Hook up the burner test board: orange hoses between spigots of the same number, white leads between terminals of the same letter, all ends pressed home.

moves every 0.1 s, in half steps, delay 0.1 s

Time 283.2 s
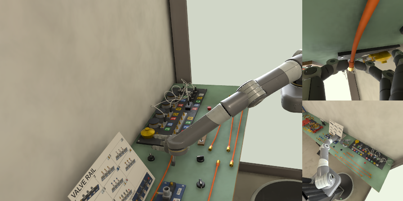C527 R500746586493558581404474511011t500479658i530605671m500513660r470606670e591660549

Ri500504498
Rm500497499r500502498
hold
R505498507506500498500
R507496514513500498500
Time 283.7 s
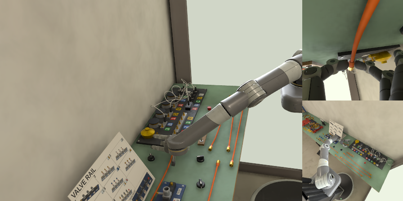C527 R501746586493557582404474510011t500479658i530609669m500514661r470609668e591661549

R507498517516500499500
R507498517516500499500
R507498514512500499500
R504498509507500500500
R501498504504500499500
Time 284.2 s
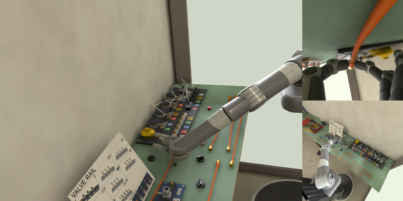C527 R502745590494547588404474507012t500479658i530609669m500514661r470609668e592666548

R501500502
hold
hold
hold
R501488504
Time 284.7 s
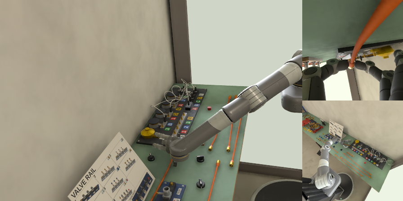C527 R502745590494547588404474507012t500479658i530609669m500514661r470609668e592666548

R503476508500502500500t500505498i500502499m500492496r500502499
R505462514498504501500t500509495i500499500m500485492r500500501
R509456523495506503500t500513493i500496502m500480487r500495503
R513454537486508507500i500494504r500492505
R518458551475508510500t500514492i500492505m500479487r500492505e508386494
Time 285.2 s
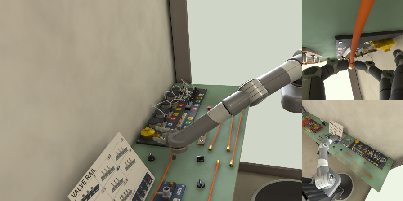C527 R504735596496551586405472513011t500479658i530607670m500513661r470606671e592652546

R521462559471506517500t500516491i500492505m500476485r500492505e513378498
R522468557471506525500t500519489i500495503m500472481r500493503
R524472556470504530500t500522486i500497501m500468476r500496502
R525472558467504537500t500523484m500465472r500497501
R526476560465504538500t500525482i500498501m500462467r500498501
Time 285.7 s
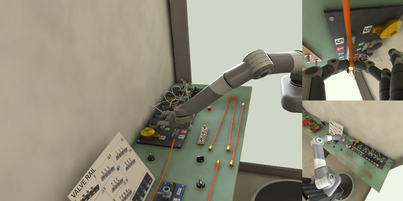C527 R510727611484571568415455528009t500481658i530599675m500513661r470597675e598619548

R526478560467504540500t500526481i500496502m500461465r500497501e530412526
R526480560467508540500e526424531
R526482555467510540500
R526484555467512540500
R524486554467514537500
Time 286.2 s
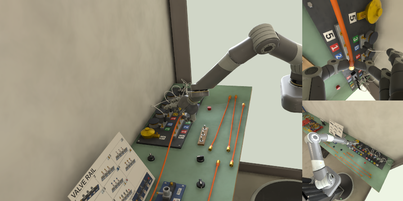C527 R517722627460579546440439551009t500481659i530595676m500513661r470594676e604598558

R524488554467516537500
R524488554467518537500
R523488552466520535500
R523488552466522533500
R523488552465524531500e508468608
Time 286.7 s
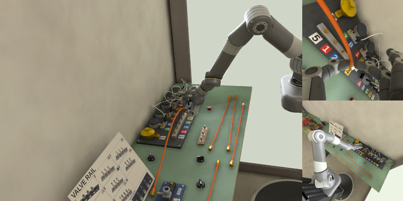C527 R523719641441574532473444579009t500481659i530595676m500513661r470594676e605585583

R522486553465526531500e510474604
R518486555466526528500e510482600
R509490559465528526500e509490595
R493494558464530525500e504502584
R466500550464532522500
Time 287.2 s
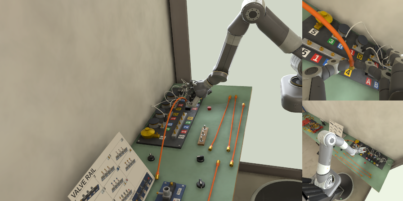C527 R526715657430566527510471595009t500481659i530595676m500513661r470594676e607581609

R441508538468534517500t500524482i500498500m500463469r500499501
R422520531475536512500t500522484i500496501m500467474r500495502
R417532527481536508500t500520486i500496501m500470477
R423546526491532504500t500522485i500499500m500467474r500499500
R438552526498524501500t500524482i500501500m500464470r500502499
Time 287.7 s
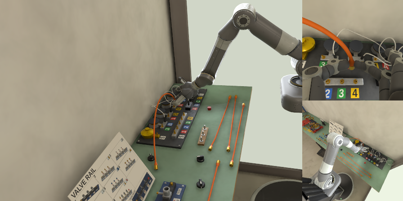C527 R506723667433565536543494590009t500481659i530591677m500513661r470590678e596594612

R455554519t500526480i500503499m500461466r500503499e451568475
R472548512503502501500e466556492
R487538509r500502499e478540503
R492526503e485526503
Re494510502
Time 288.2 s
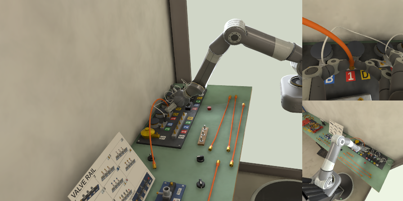C527 R499734670435565540547494588009t500481659i530594677m500513661r470594676e587607610

hold
R503500501
hold
hold
hold
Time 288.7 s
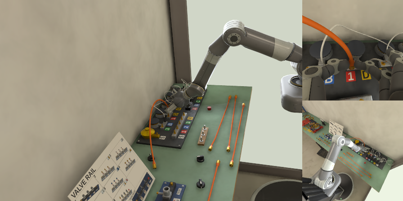C527 R499735670435565540547493588009t500481659i530594677m500513661r470594676e587608610

Ri500507497r500507497
Ri500520489r500519489
Ri500524485r500524485
R500500500498500501500i500523484r500522485
Ri500516487r500515489
Rr500509493
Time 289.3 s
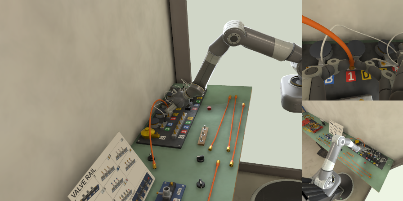C527 R499735670435565540547494588009t500481659i530620661m500513661r470620661e587608611

R500498500r500505496
hold
hold
hold
R500504500502504511500
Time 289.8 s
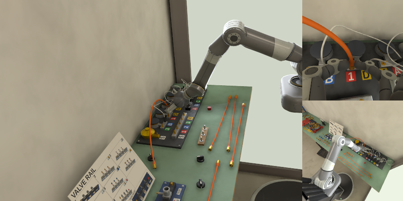C527 R498735670435565540547494588009t500481659i530626655m500513661r470627655e587607611

R500508500502506521500
R499510498502506525500
R498508501504506524500
R500508500503504515500e488526493
R497506499e494514495
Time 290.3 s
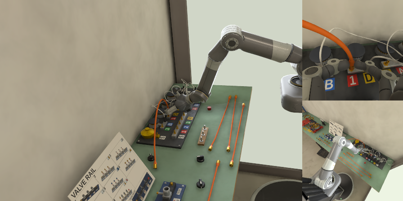C527 R498737670426551545552501585009t500481659i530626655m500513661r470627655e584614610

hold
hold
hold
hold
hold
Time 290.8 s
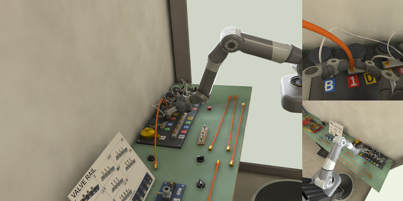C527 R498737670426550545552501585009t500481659i530626655m500513661r470627655e584615609

R501502502
R501504502
R498508501
R498508501
R500510500
